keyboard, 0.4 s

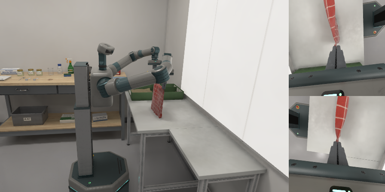R 182 448 1621, -3 99 13, 98 0 20, 2. L 116 426 1917, 2 99 -13, -98 0 -20, 2. Base. Camera 1536, 1 31 95, 100 -4 0

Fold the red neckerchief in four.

R> d24 f3 w8 x2 L> d22 f4 w8 x2
